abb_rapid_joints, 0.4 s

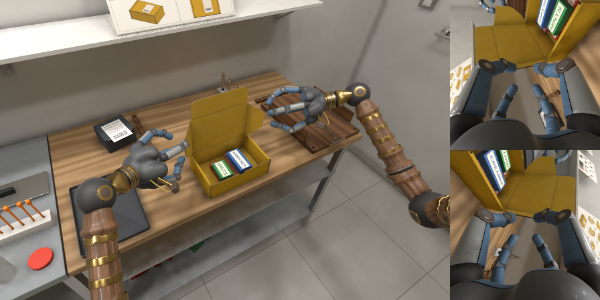R joints 66 30 -56 107 85 -74 -7, 723 -222 1036, 48 82 -32, 69 -13 71, 56, tips 0 -38 179, 38 0 179, 0 38 179, -38 0 179. L joints 68 30 -67 113 79 -65 0, 717 158 1036, 51 -80 -32, -68 -15 -71, 56, tips 0 38 179, 38 0 179, 0 -38 179, -38 0 179. Torso joints 346. Base. Camera 164 308 1607, 60 -36 -72, -49 -87 3
T_ROB_R: MoveAbsJ [65.5,29.8,-55.9,106.8,84.6,-74.0,-7.4], vmax, fine, tool0;
T_ROB_R: g_MoveTo 55.9;
T_ROB_R: Set_thumb [0.0,-37.9,179.2];
T_ROB_R: Set_index [37.9,-0.1,179.1];
T_ROB_R: Set_middle [0.1,37.7,178.7];
T_ROB_R: Set_ring [-37.7,-0.3,178.5];
T_ROB_L: MoveAbsJ [68.3,30.0,-66.6,112.8,78.9,-65.2,0.2], vmax, fine, tool0;
T_ROB_L: g_MoveTo 56.3;
T_ROB_L: Set_thumb [0.0,37.5,179.1];
T_ROB_L: Set_index [38.0,0.0,179.0];
T_ROB_L: Set_middle [0.1,-38.3,179.2];
T_ROB_L: Set_ring [-38.0,0.3,178.8];
Set_torso [345.7];
Set_base [0.0,0.0,0.0];

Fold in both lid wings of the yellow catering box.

T_ROB_R: MoveAbsJ [56.0,40.6,-52.2,86.3,102.1,-83.1,-22.5], vmax, fine, tool0;
T_ROB_R: g_MoveTo 56.6;
T_ROB_R: Set_thumb [0.0,-38.0,179.2];
T_ROB_R: Set_index [37.3,0.0,179.2];
T_ROB_R: Set_middle [0.3,38.0,178.5];
T_ROB_R: Set_ring [-38.2,-0.4,178.6];
T_ROB_L: MoveAbsJ [58.1,40.0,-60.7,93.9,100.4,-73.6,-17.1], vmax, fine, tool0;
T_ROB_L: g_MoveTo 56.8;
T_ROB_L: Set_thumb [0.0,36.7,179.0];
T_ROB_L: Set_index [37.9,0.0,179.1];
T_ROB_L: Set_middle [0.0,-38.2,179.2];
T_ROB_L: Set_ring [-38.8,0.0,178.9];
Set_base [-0.1,0.0,0.0];
